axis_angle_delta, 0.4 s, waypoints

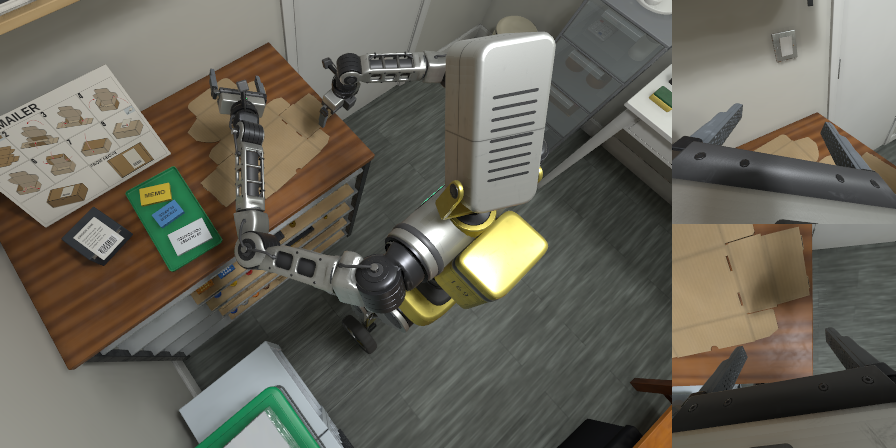R 540 -108 983, 17 2 -98, 11 -99 0, 110. L 716 107 1127, 90 -42 -13, -44 -81 -39, 110. Base. Camera 27 400 1921, 23 -26 -94, -66 -75 5

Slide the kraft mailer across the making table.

right position: 0.0 0.0 0.0
left position: 0.3 8.9 -8.1; rotation: -0.16 0.81 0.56 35.0
base: 0.0 0.0 0.0
